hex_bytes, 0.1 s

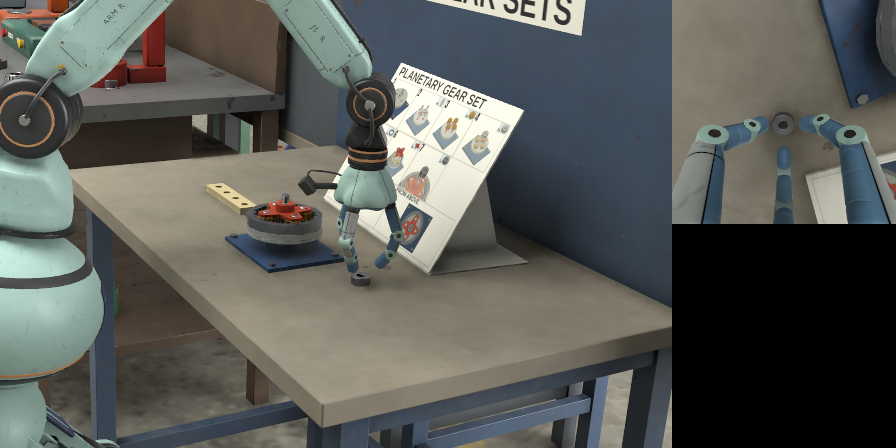R 69 578 1573, 0 100 0, 47 0 88, 40, tips 0 -28 146, 25 14 147, -25 14 147. Base. Camera 619, 2 32 95, 100 -5 0

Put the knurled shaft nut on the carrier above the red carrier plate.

80A802855800800800B78800800800800800800800800800800800800
